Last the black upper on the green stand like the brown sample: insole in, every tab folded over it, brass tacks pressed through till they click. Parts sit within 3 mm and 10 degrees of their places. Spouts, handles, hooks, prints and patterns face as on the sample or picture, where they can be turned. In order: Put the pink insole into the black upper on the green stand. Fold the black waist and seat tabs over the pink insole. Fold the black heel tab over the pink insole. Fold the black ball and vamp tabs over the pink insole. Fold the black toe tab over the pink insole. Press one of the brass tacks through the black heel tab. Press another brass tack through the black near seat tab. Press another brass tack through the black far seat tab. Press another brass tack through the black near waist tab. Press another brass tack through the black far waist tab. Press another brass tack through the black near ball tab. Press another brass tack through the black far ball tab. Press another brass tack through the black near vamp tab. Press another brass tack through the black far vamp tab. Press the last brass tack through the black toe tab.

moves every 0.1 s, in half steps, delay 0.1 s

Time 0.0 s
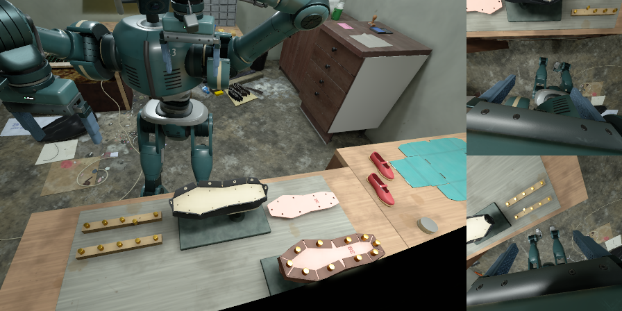C547 R422590339500600500400500502110e361548382 L481575393500600500400500503110e552537411

hold
B500501500
B500504501
B500507503
B501511505
B501515506
B501519508
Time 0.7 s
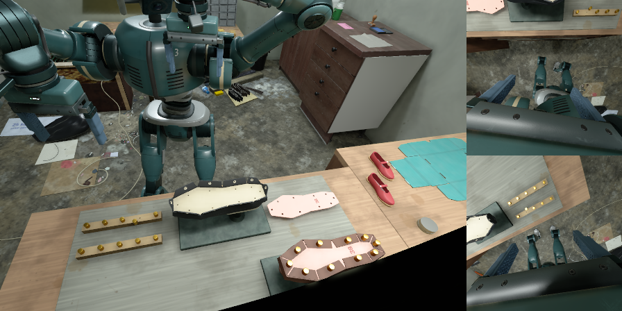C547 R425590339500600500400500501110e364548381 L484575393500600500400500502110e555537411

B501522509
B501526510
B501529511
B502531512
B502533513
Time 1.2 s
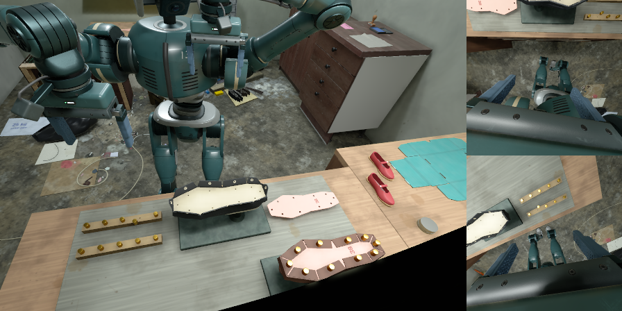C547 R441590338500600500400500498110e379548378 L498575393501600500400501499110e568537414

B502535514
B501537515
B501538516
B502540516
B502541516
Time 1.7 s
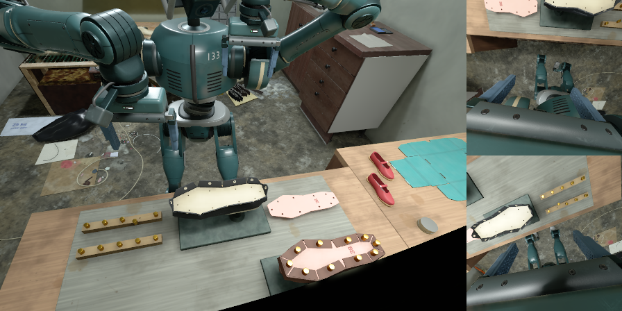C547 R465590337500600500400500493110e401548374 L520575395500600500400500493110e589537420

B502541516
B501540517
B502540516
B502540516
B502538515
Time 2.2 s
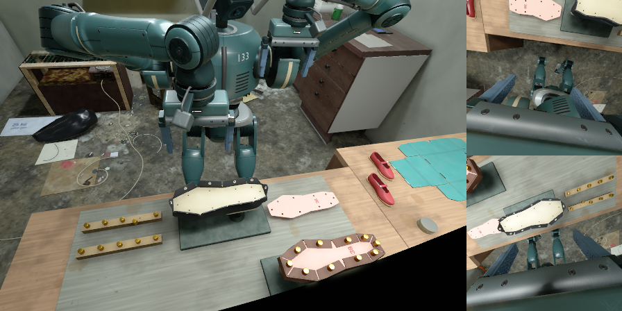C547 R493590337500600500401500487110e427548370 L545575398500600500401500487110e611537427

B501537515
B501535514
B501533513
B502530512
B502527511
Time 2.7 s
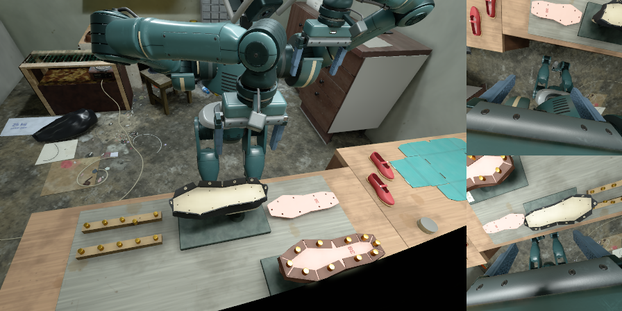C547 R516590338499600500402500482110e451548368 L564575402500600500402500483110e632537435

B501525510
B501522509
B501518507
B501514506
B500510504
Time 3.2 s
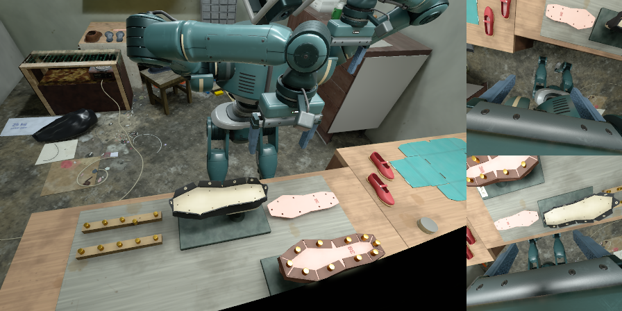C547 R535590340499600500402499478110e466548367 L581575406500600500402500479110e645537440

B500507503
hold
hold
hold
hold
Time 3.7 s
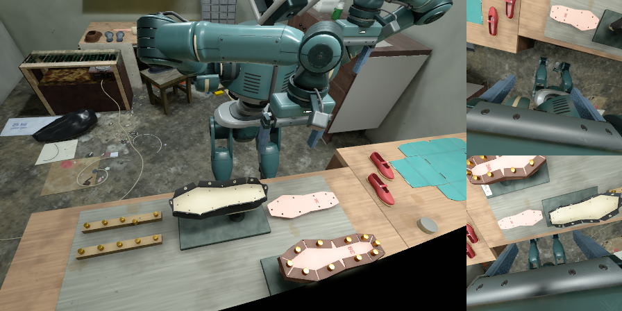C547 R539590341499600500403500477110e470548367 L584575407500600500402500478110e648537442

hold
hold
hold
hold
R515510503500508500474 L517500505
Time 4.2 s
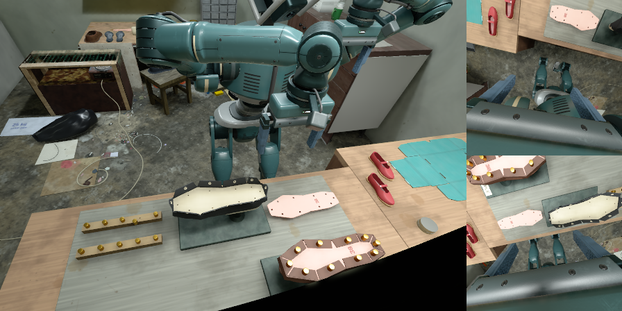C547 R539590341500600500403500477110e470548367 L584575407500600500402500478110e648537442

R534524507500518500500 L534500507
R562542512500536500500 L543500510
R578554515500552500500 L540500508
R589564517500564500500 L525500505
R591566518500572500500e582506500
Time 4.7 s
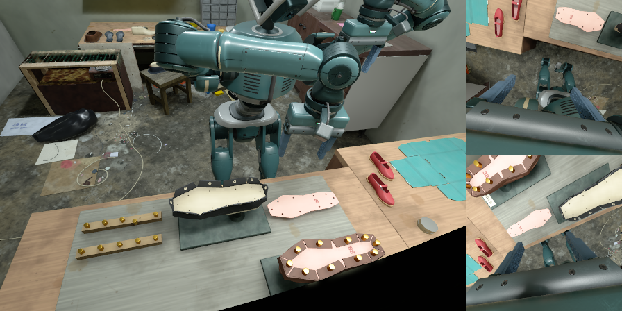C547 R552599343499600500400499507084e479549366 L592575409500600500402500478110e653541445

R591564518500578498500
R587564517500580498500
R583572516500580498500
R572580514500580498500
R553594510500576498500
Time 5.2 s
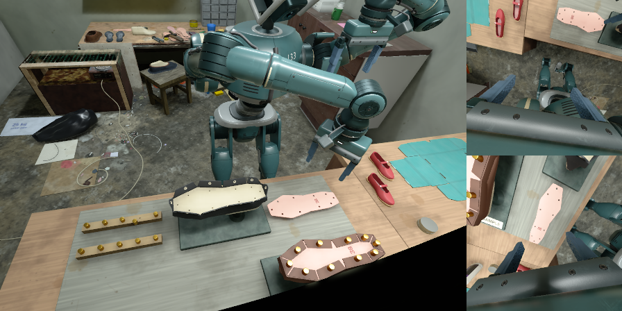C547 R574617348500600501428499569084e500553367 L592575409501600500402500478110e653542446

R534604505500572498500e545534501
R523608504500560500500
R517604503500548500500
R513582504500528498500
R509556502
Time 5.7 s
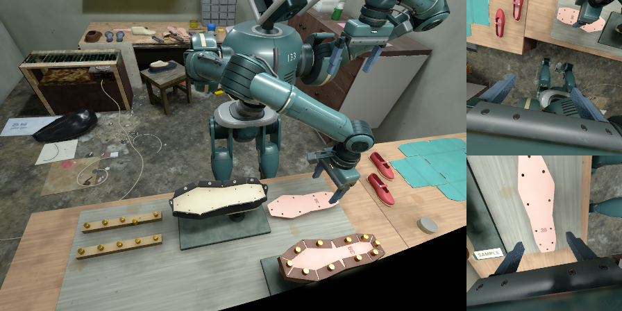C547 R582641350500600501471499596084e513563367 L592575409501600500402500478110e653542446

R504528499
hold
hold
hold
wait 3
R500508500
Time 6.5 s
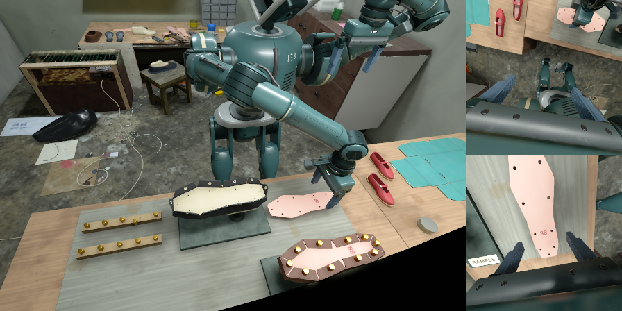C547 R583649350501600500475500597084e514567366 L592575409500600500402500478110e653542446

R502520500
R504536499
R506546499e507540493
R504542499e505538493
R500528500e503524495
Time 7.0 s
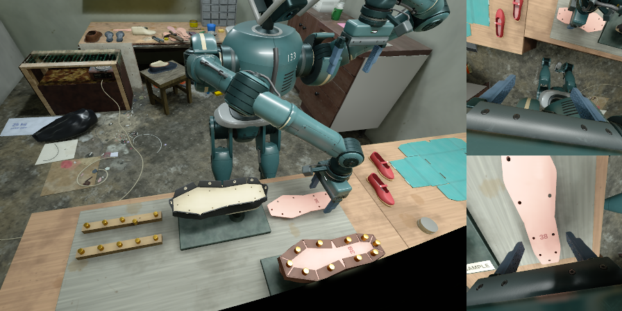C547 R584657350500600501475500597084e515572366 L592575409500600500402500478110e653542446

R500514500
hold
hold
R500498498500500500496
hold
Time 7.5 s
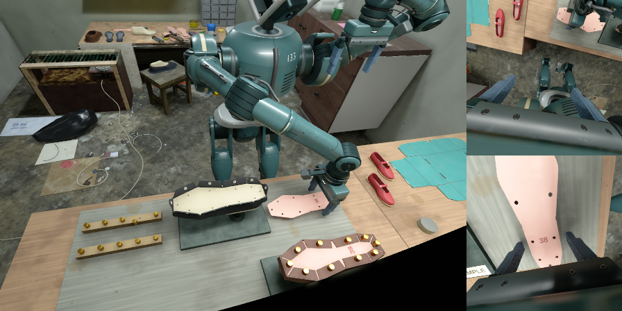C547 R584659350501600500475500597083e516575365 L592575409500600500402500478110e653542446

R500500500500500500496
hold
R500500500500500500496
hold
R500500500500500500496
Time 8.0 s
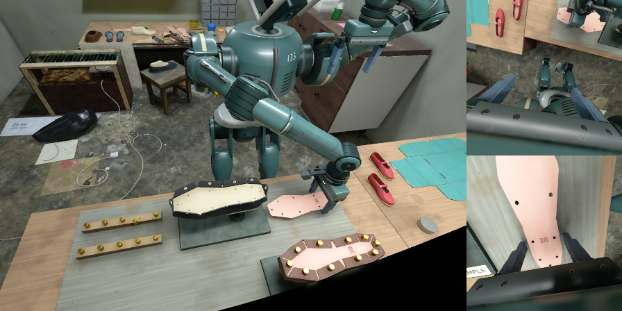C547 R584659350501600500475500597072e516575365 L592575409500600500402500478110e653542446

hold
R500500500500500500496
hold
R500500500500500500496
hold
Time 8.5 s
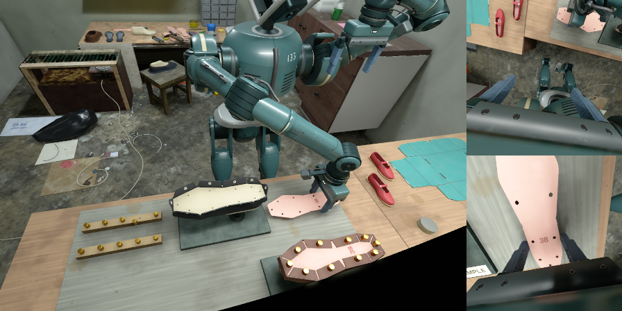C547 R584659350501600500475500597061e516575365 L592575409500600500402500478110e653542446

R500500500500500500496
hold
R500496500500500500496
R500480500
R500458500
R500428500
R498402500
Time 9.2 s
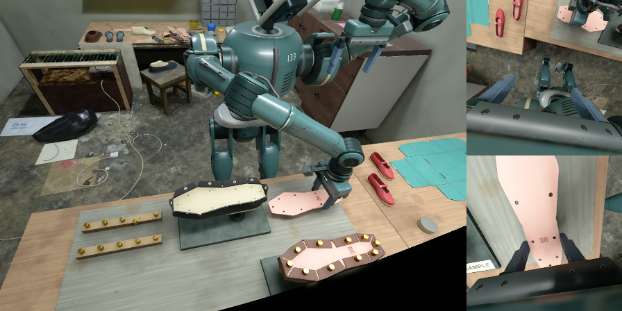C547 R584654350501600500475500597060e515573365 L592575409500600500402500478110e653542446

R498388500
R496386501500500502500
R484390499
R463402499
R430434498
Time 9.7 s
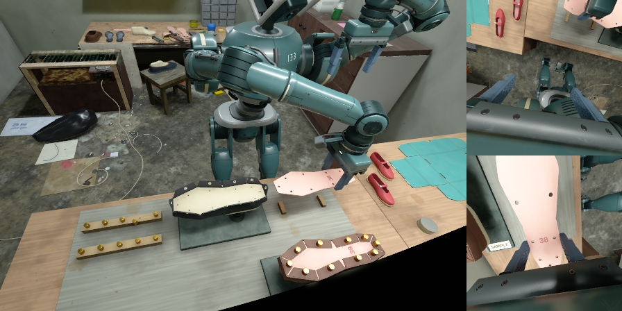C547 R582625350500600500475500597060e511559368 L593575409500600500402500478110e653542446

R403468495e404458491
R388492492e392468491
R384502493e391478495
R384508493
R384506493 L500500500
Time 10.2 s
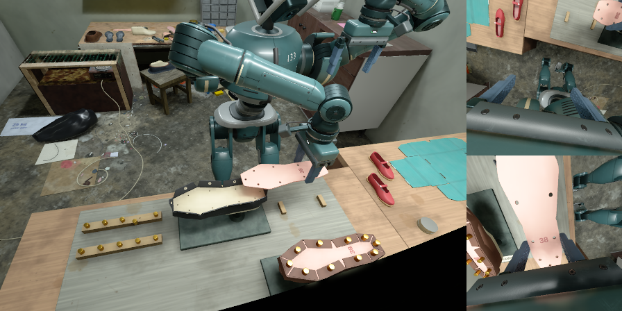C547 R556619348500600500475500597060e487549366 L592575409500600500402500478110e653542446

R384506493
R384506493500502500500
R386504492e399504526
R393504493e408506531
R415504495500500502500
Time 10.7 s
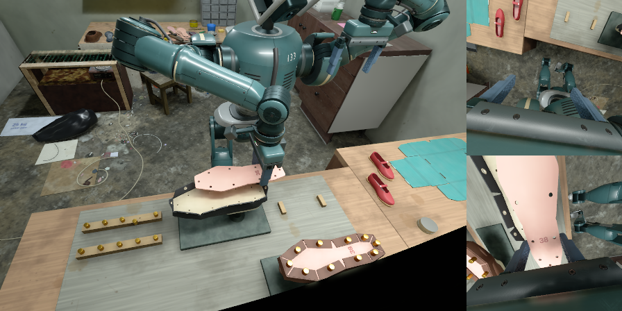C547 R526621346501600500476500597060e458550369 L592575409500600500402500478110e653542446

R442504497
R471502498
hold
hold
hold
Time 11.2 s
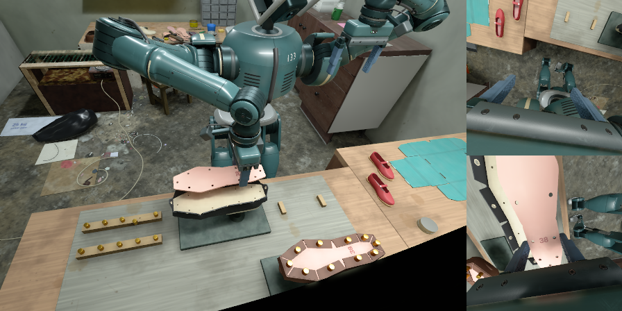C547 R515621345500600500476500597060e446552373 L592575409500600500402500478110e653542446

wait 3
R501498494
R499498486
R501498473
R501500463500500498500
R502506459504500487500
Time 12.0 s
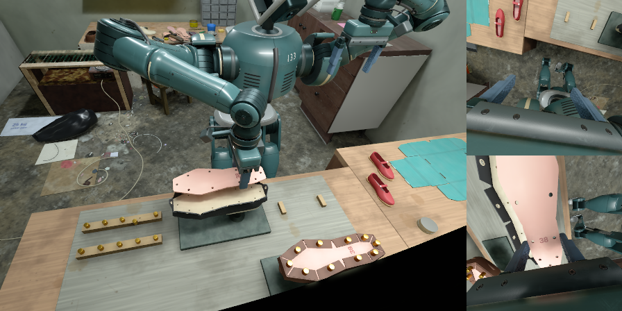C547 R515621343500600500476500597060e448552372 L592575409500600500402500478110e653542446

R503512465505500476500
R500514478506502478500
R498512490504502487500
R500508498501500494500
R500504500500500498510
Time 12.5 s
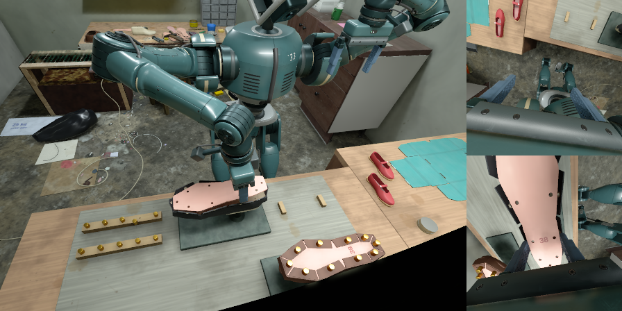C547 R516624335514599504476499597060e444558371 L592575409501600500402500478110e653542446

R500500500500500500509
hold
hold
R500500500500500500522
R504496501498500502500
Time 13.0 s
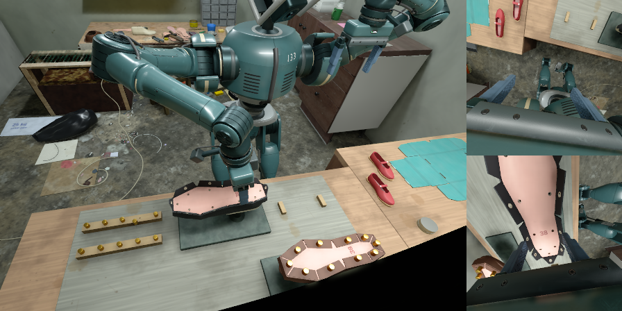C547 R516624335515599504476499597069e444559371 L592575409500600500402500478110e653542446

R511492504498502509500
R524490505497502515500
R532492508496502519500e555468489
R530496508495502517500e551472490
R522500506496500511500e537482493
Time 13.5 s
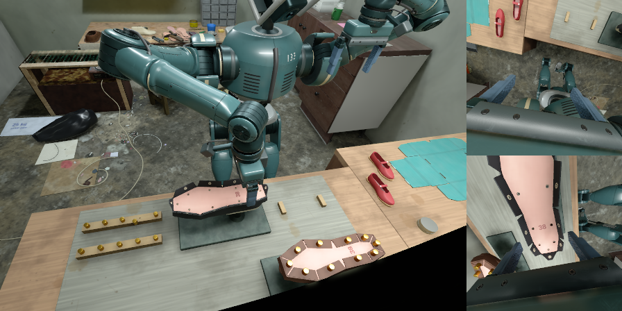C547 R520622336506600502478500597091e451555369 L592575409501600500402500478110e653542446

R511500502499500504500
hold
hold
R500500500
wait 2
R500514500
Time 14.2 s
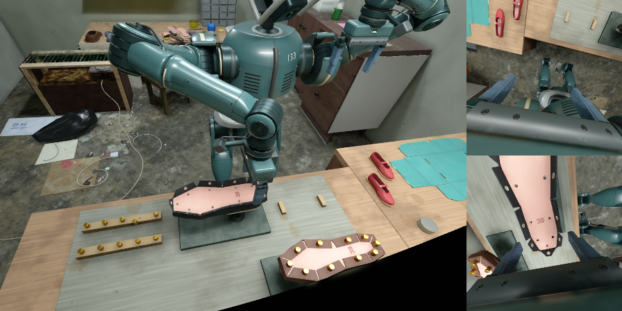C547 R523622337501600500478500598091e456552368 L592575409500600500402500478110e653542446

R500526500
R500528500
R500520500
R500512500
hold
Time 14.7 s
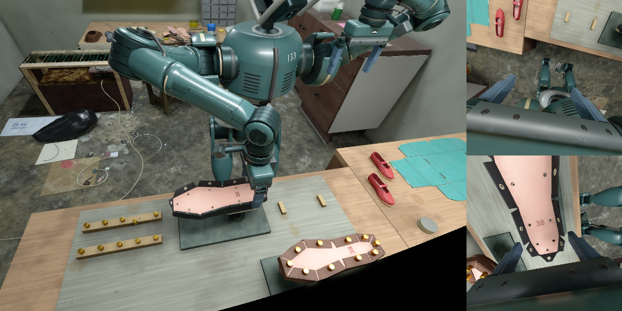C547 R523627337501600500478500598091e456554367 L592575409500600500402500478110e653542446

hold
R500500500500500500460
R500500500500500502460
R500500500500500502460
R500500500500500500460
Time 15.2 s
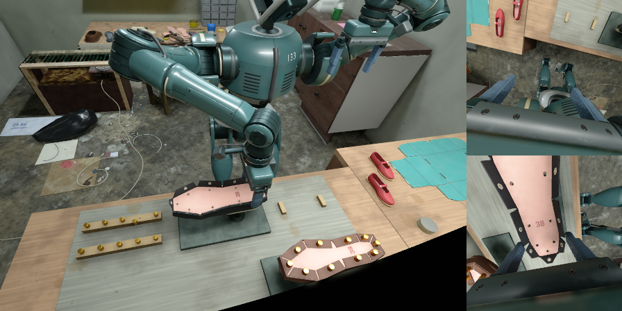C547 R523628337500600500478500598078e456555367 L592575409500600500402500478110e653542446

R500502500500500500462
hold
hold
hold
hold
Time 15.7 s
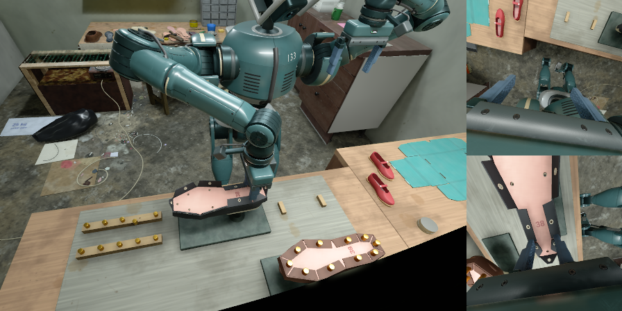C547 R523628337500600500478500598033e456555367 L592575409500600500402500478110e653542446

hold
hold
R500508500
R500514500
R500514500
R500504500500500500469
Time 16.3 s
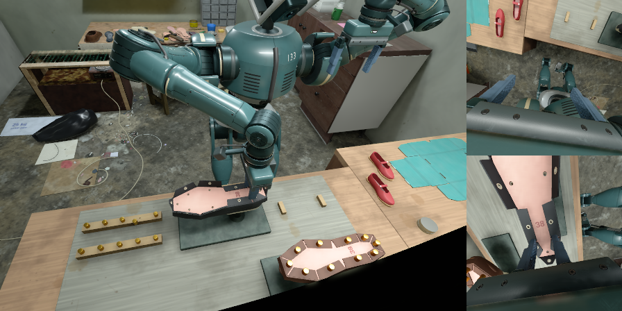C547 R523629337500600500478500598031e456555367 L592575409500600500402500478110e653542446

R504484501
R513468502
R534464505
R553476512
R566490513e553488491
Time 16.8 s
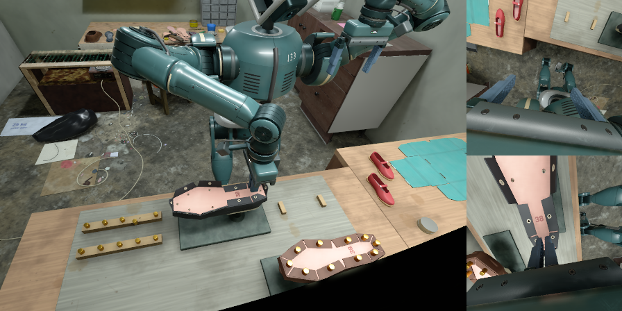C547 R526624337500600500478500598000e459553367 L592575409501600500402500478110e653542446

R562502514e553492491
R545516509e539500492
R521526504
R496524499
R476514495
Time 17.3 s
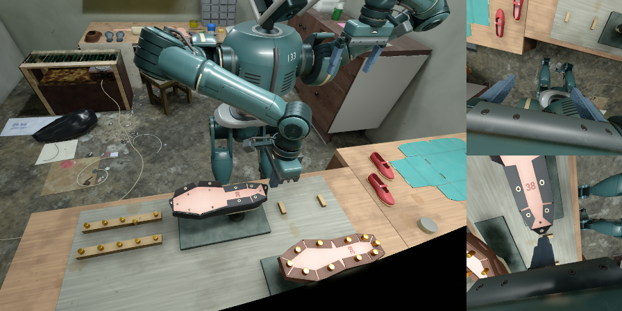C547 R538626340500600500478500598000e470552365 L592575409500600500402500478110e653542446

R468506492
R466506493
R473510495
R485514497
R494510499
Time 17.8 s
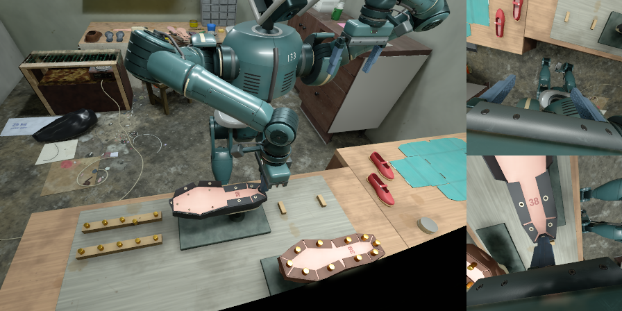C547 R532628339500600500478500598000e464554365 L592575409500600500402500478110e653542446

R496500499500500500540
R489486498500500500540
R476470495500500500540
R458466492500500500540
R436474486500500500540
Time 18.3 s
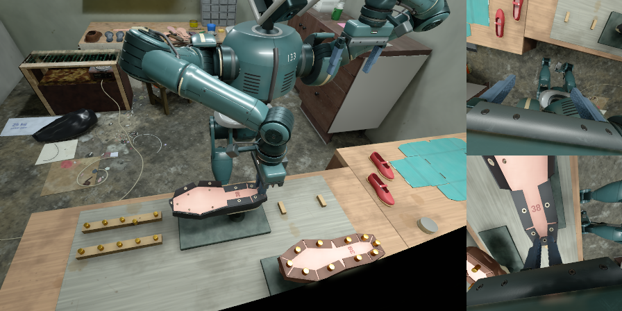C547 R529626338500600500478500598018e461554366 L592575409500600500402500478110e653542446

R421484483500500500540e440498524
R417490482500500500540
R419494484500500500540
R421500483500500500540
R432500485500500500540
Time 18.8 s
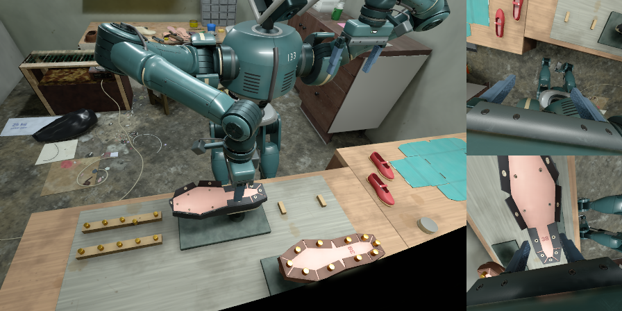C547 R510622334500600500478500598063e446554372 L592575409500600500402500478110e653542446

R444500487500500502538
R464500491
R479500496
hold
hold
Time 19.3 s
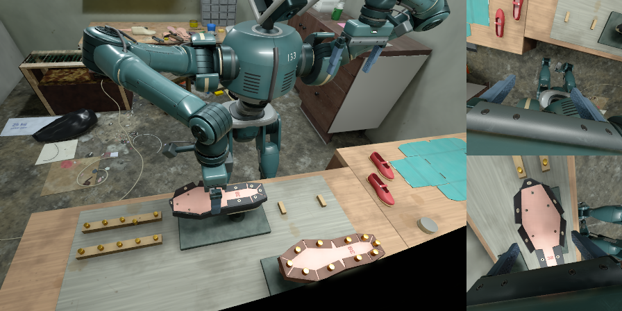C547 R497622331500600500478500598108e437558376 L592575409500600500402500478110e653542446

hold
R500500498
hold
hold
hold
R500514500
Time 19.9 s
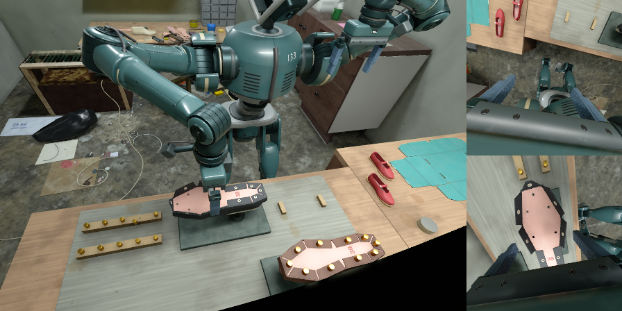C547 R497622331500600500478500598110e437558376 L592575409500600500402500478110e653542446

R498528500e500504498
R485530497e493506504
R474518493e485510507
R466510493e475522509
R466504493e473526509
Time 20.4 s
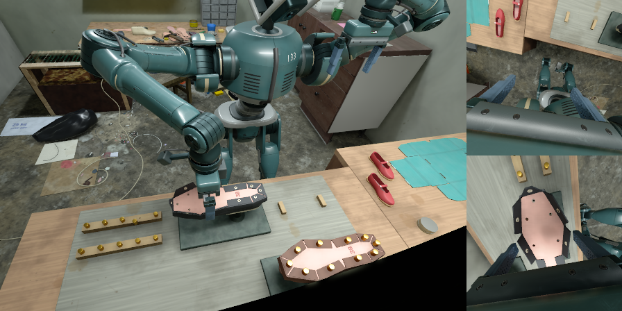C547 R494627330500600500478500598110e436559376 L592575409500600500402500478110e653542446

R475502495e481522506
R487500496e491508504
hold
hold
hold
R500500500500500500460
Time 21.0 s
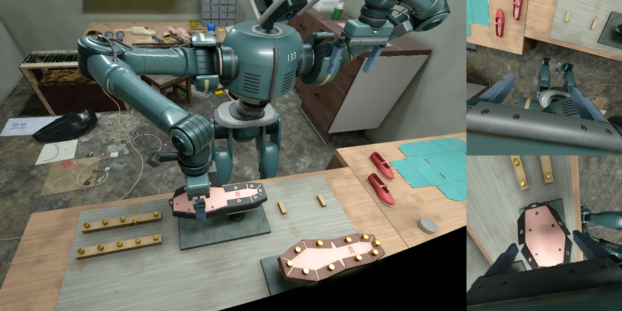C547 R489628329500600500478500598110e432563377 L592575409500600500402500478110e653542446

R500500500500500500460
R500500500500500500460
R500502500500500500460
R500502500500500500464
hold
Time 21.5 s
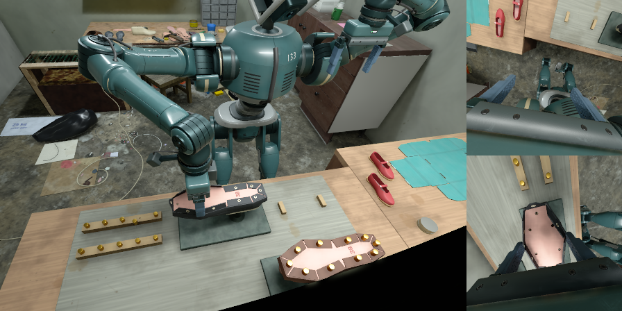C547 R489627329500600500478500598078e432563377 L592575409500600500402500478110e653542446

hold
hold
hold
hold
R500504498
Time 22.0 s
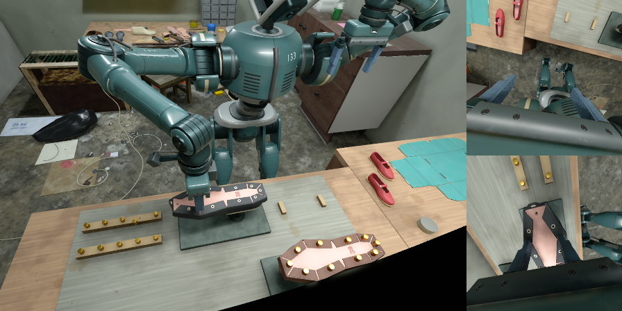C547 R489628329500600500478500598051e432563377 L592575409500600500402500478110e653542446

R500512498
R500516500
R500510500
R498494500500500500460
R494476499500500500460
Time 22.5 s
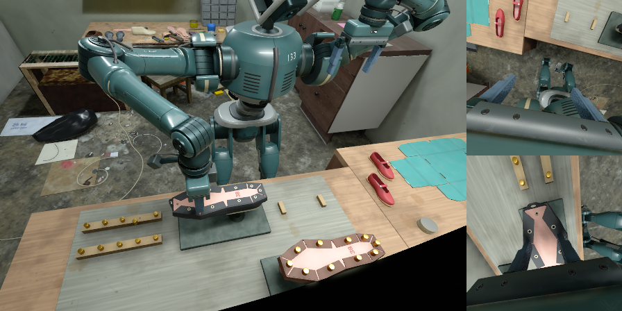C547 R489629329500600500478500598050e432563377 L592575409500600500402500478110e653542446

R472464493500500500460
R440468487500500500463
R415484482
R406496478e464516532
R423510483500500500500e474512524
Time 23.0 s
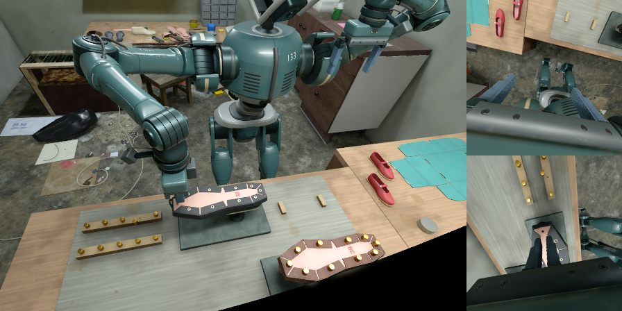C547 R476623326500600500478500598005e427565381 L592575409500600500402500478110e653542446

R455522489
R489526496
R515520503
R530510506
R534504507
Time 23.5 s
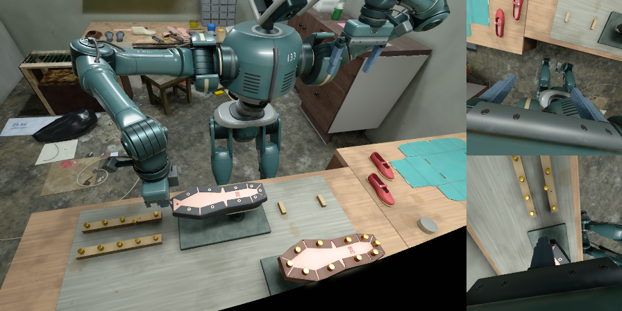C547 R470627324500600500478500598000e424567384 L592575409500600500402500478110e653542446

R530506506
R522512506
R511512502
R504506501
R502496500500500500522
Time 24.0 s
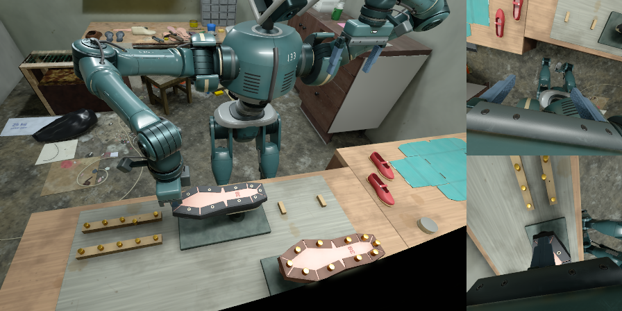C547 R475629326500600500478500598000e426567382 L592575409501600500402500478110e653542446

R502482500
R482474500
R447478502
R421504502
R414536501
